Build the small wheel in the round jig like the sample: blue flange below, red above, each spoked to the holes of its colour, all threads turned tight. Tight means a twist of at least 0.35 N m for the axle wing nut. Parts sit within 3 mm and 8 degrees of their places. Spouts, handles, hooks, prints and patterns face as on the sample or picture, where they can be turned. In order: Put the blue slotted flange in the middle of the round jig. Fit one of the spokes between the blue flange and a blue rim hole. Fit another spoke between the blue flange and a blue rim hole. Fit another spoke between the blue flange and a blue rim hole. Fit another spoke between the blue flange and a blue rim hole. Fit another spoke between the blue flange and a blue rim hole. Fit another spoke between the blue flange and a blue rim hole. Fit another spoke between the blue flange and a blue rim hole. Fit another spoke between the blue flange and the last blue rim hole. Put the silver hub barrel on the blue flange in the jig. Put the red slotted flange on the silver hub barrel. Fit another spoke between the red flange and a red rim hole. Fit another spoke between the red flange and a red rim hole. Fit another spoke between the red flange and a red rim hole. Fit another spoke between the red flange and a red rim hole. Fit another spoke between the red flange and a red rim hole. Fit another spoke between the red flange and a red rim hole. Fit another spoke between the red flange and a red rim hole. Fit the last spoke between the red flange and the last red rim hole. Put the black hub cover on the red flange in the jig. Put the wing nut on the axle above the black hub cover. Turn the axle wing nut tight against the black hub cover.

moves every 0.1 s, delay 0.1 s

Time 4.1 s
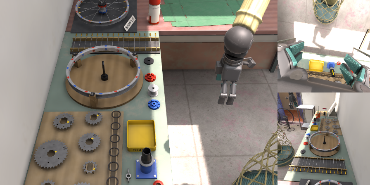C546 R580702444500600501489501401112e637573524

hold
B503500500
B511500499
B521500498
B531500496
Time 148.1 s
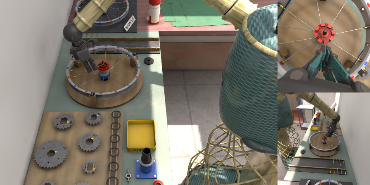C546 R442754535524597509533501405001e520631571

hold
hold
hold
R500500500
R500502500499500501500
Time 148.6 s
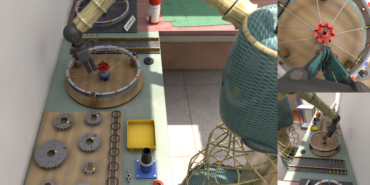C546 R442755535524597509533501405001e519631570

R500503501499500502500
R498503501
R496502500500499501500
R496502500500498501500
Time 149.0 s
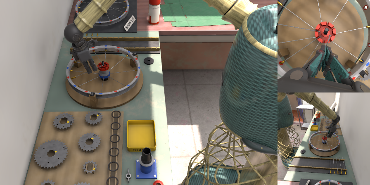C546 R442756535522597508533500405001e520631571

R496501500500497501500
R496501501500496501500
R496501502499496501500
R497503502499497502500
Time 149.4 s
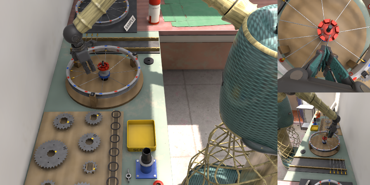C546 R439757535521597509538501407001e519632571

R498504501499498503500
R500504500499499504500
R500504499499500503500
R500503499
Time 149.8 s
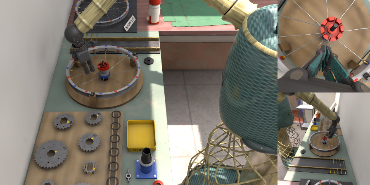C546 R439758536516598508540501408001e520632573

hold
hold
R501501500500500499511
hold
hold
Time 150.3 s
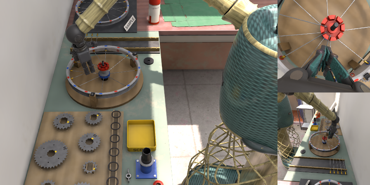C546 R439759536515599507540500408001e520632573

hold
hold
hold
R500499499
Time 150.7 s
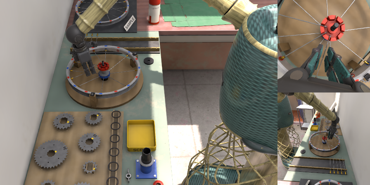C546 R439759536515599507540500408017e520632573

hold
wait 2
R500496500e502499502
R500490500e504496503
R500481503500502501500e507490505
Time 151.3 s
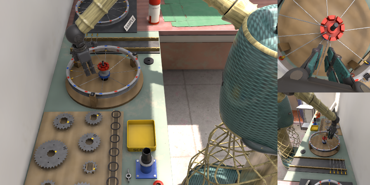C546 R439758536515599507540500408017e521632574

R500473507500506501500e511486507
R500472515500512501500
R500475524499518501500
R499485532499524502500
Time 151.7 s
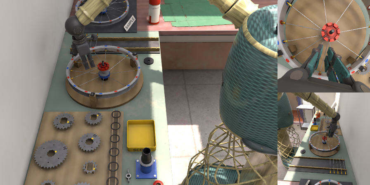C546 R439747541514599505527501404017e526625578

R499496538500529502500
R500504540500531502500e511500519
R499506541500531503500
R499508542501531503500
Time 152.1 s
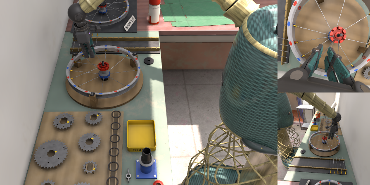C546 R438745558511599498484500401017e531624586

R499508542501532502500
R499507541501531502500e507501511
R499507541502531503500e507500510
R500508541503531502500e505500507
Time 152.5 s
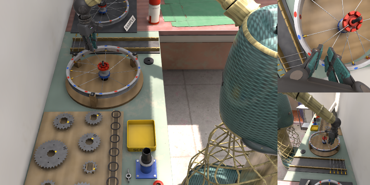C546 R437749576506600495440500420017e535624590

R500508541503531502500
R499508541503531502500
R499509540503531501500
R499512538503529501500
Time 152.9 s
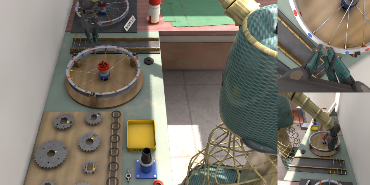C546 R437752595501600497410500457017e535625592

R499517535503527501500
R500523528502521501500e493515502
R500527520502515500500e492519503
R500526512501509500500
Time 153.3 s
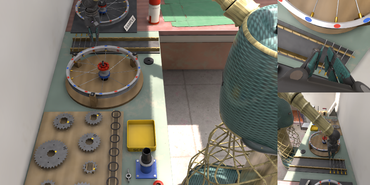C546 R437761609500600500400500492017e531632592

R500522504501504500500
R501514500
R501507499
R500502499
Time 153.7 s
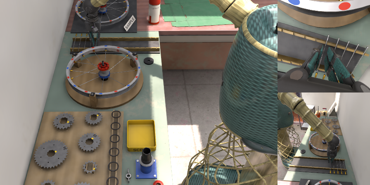C546 R437770611500600501400500498017e529636592

hold
hold
hold
hold
R500502500
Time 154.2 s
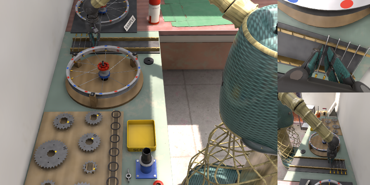C546 R436770611500600501400500498017e529637592

R500506501
R500507501
R500506500
R501503499
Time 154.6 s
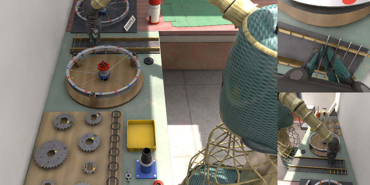C546 R436773612500600501400500498017e528638592

R501501499
hold
R500500499500500500483
hold
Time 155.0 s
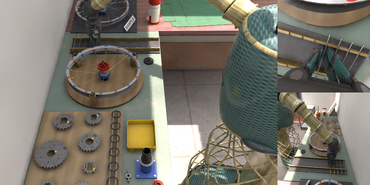C546 R436773611500600501400500498017e528639592

hold
hold
hold
hold
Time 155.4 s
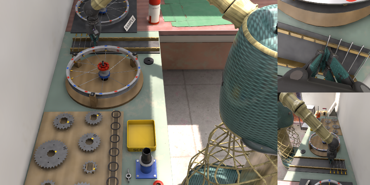C546 R436773611500600501400500498001e528639592

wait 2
R500494500
R500488499
R501478496500497500500
R502469492499494500500
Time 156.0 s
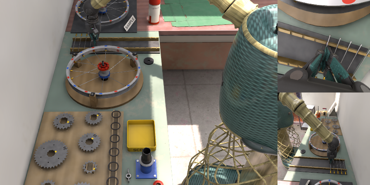C546 R436770611500600501400500497001e529635592

R503462485498487500500e515477504
R504462476498479500500e517477506
R506469467497471499500e515482506
R507478459496464498500e511489505
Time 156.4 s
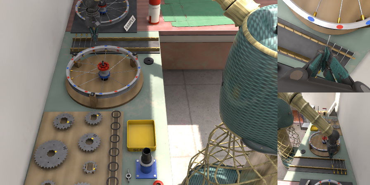C546 R438754603499600499404499473001e536625594

R508486455496460497500e507495504
R508491454497459497500e503499503
R508493454497458497500
R508493454497458496500
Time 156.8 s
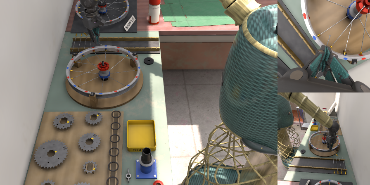C546 R442749584506600496436500423001e538623594

R509493453498458496500
R509493453499458496500e493500491
R509493454499459495500e491501489
R508493455500459495500e490499484
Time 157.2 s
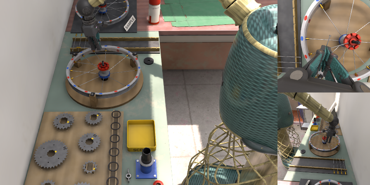C546 R446746564514599500496501400001e535623590

R508494455501459496500e489497481
R508494455501459496500e489495479
R508496455502459496500e489495477
R508500457502461497500e489497477
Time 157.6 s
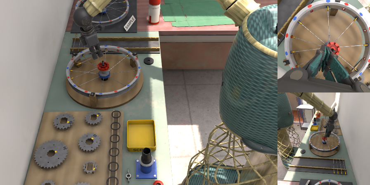C546 R449743544517598512555500417001e530621580

R507508463502466498500e489500479
R505516472502474499500e488504483
R503522482501483499500e488509488
R501522490500491500500e490510492
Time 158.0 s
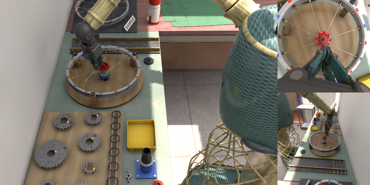C546 R452748529512597523587500451001e525623572

R501517496500496500500e493509496
R501509499e497505499
R500503500
hold
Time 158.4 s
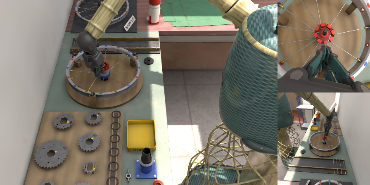C546 R452754528511597524590500456001e523625571

hold
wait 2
R500500499
R498502497499499501500
R497503496499498501500
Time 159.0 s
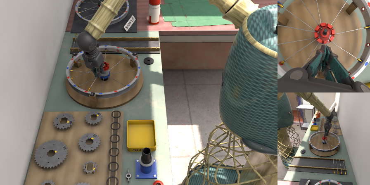C546 R452755527511597523590500456001e523625571

R496503497499497501500
R496503498499497501500
R496502498498496501500
R496503498498496501500
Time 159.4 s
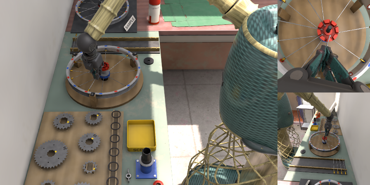C546 R450756526508597522592501461001e522627572

R497504499498497501500
R498504499497498501500
R499504499496499501500
R500504500497500501500
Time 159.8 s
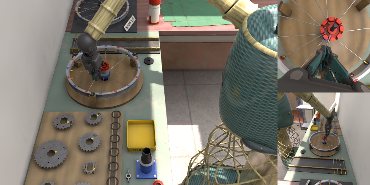C546 R449758526506598517593500464001e522629574

hold
hold
hold
R500500499501500500511
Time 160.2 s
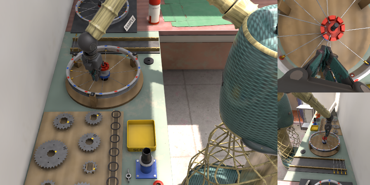C546 R449759526506599516593500464001e523629575

hold
R500500500
hold
hold
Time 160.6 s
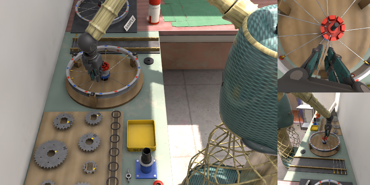C546 R449759526506598517593501464017e523629575

hold
R500495500
R500489500500501500500
R500479503499504500500e508492507
R499472509499509500500e511490511
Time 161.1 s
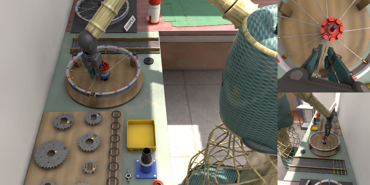C546 R449755526506598516593501463017e523628575

R496472519499517500500e513489512
R493476528499525501500e513491514
R492487535498534501500e511497516
R490497541498540501500e509501516
